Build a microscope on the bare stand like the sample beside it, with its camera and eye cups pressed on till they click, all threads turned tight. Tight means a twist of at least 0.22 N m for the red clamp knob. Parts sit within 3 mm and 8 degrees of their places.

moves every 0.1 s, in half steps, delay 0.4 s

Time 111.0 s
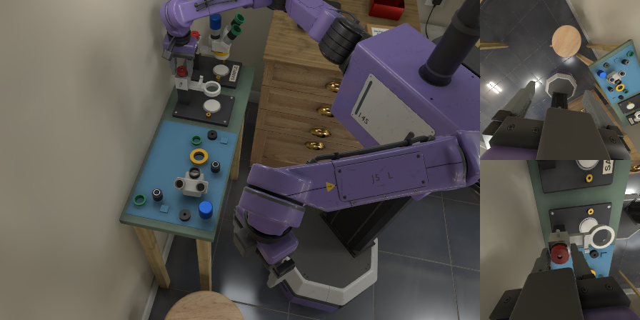C555 R464712478500600500600500492041e541657513 L517652306500600500446500584094e599595323

R500498500500352500500
R500500500500352500500
R500500500500352500500
R500500500500354500500
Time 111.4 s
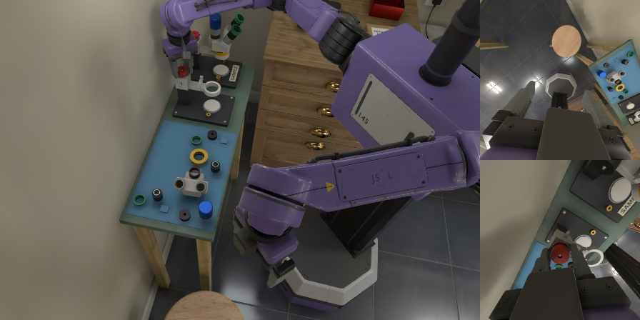C555 R464712478500600500581500558041e541658513 L517652306500600500446500584094e599595323

R500500500500354502500
R500500500500354502500
R500500500500352502500
R500498500500352500500
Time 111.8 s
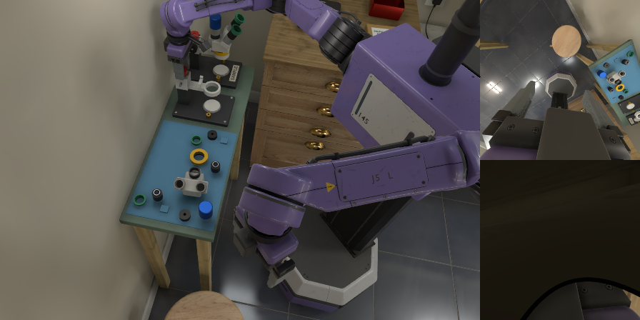C555 R464712478500600500514500599041e541659513 L517652305500600500446500584094e599595323

R502500500500352500500
R500500500500352500500e500514498
R500500500500354502500
R500500500500360502500
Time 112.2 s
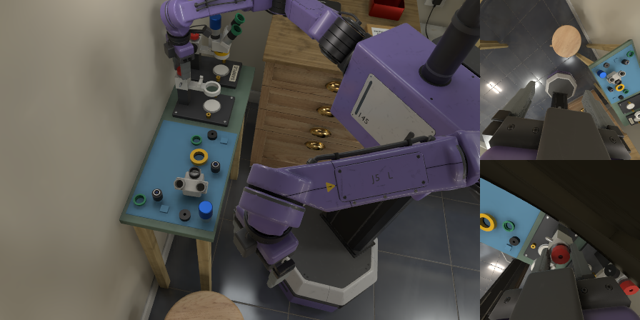C555 R464712478500600499438500578041e541660513 L517652306500600500446500584094e599595323

R500498498500398502500
R500500498500442500500
hold
hold
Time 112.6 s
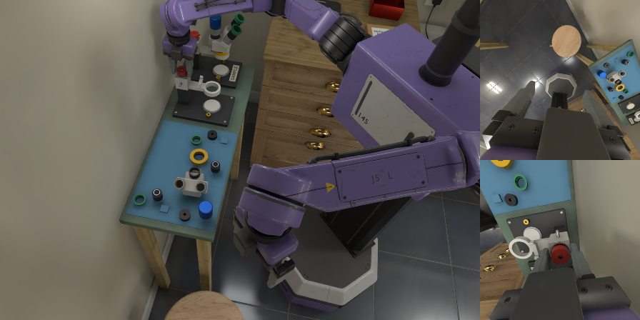C555 R464712478500600499400500508041e541662512 L517652305500600500446500584094e599595323

hold
hold
R502498500500544500483
R502498500500590500500
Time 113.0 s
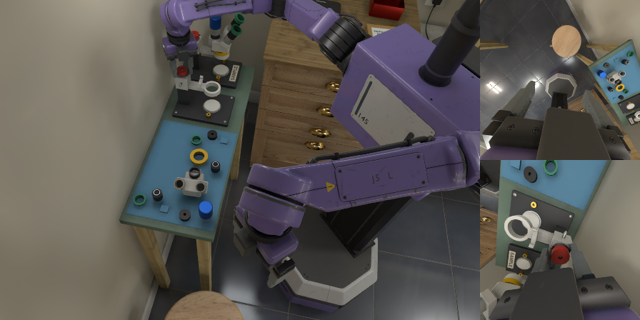C555 R464712478500600499407500464041e541663512 L517652306500600500446500584094e599595323

R500500500500626500500
R500500500500642498500
R502500500500646498500
R502500500500642498500
